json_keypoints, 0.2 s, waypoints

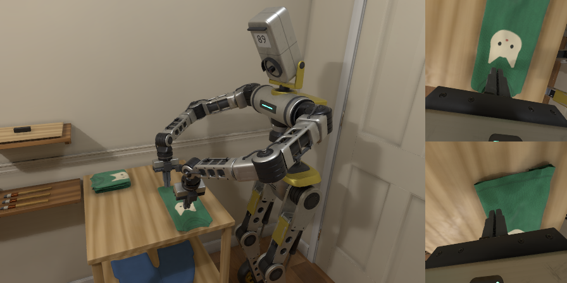R 495 -172 833, 0 15 -99, -100 -3 -1, 2. L 468 39 848, 1 -34 -94, -100 -2 0, 2. Base. Camera 748 950 1488, -36 -86 -36, -93 38 2
{"right": {"points": [494.6, -190.1, 951.7, 506.0, -172.0, 833.1, 483.6, -172.6, 833.0]}, "left": {"points": [466.8, 80.1, 961.0, 457.1, 38.5, 848.3, 479.1, 39.1, 848.3]}, "base": [0.0, 0.0, 0.000]}

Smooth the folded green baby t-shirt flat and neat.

{"right": {"points": [472.8, -191.0, 953.0, 486.0, -174.2, 834.2, 459.8, -175.0, 834.0]}, "left": {"points": [448.5, 55.9, 958.9, 436.5, 14.2, 846.3, 462.5, 14.8, 846.3]}}
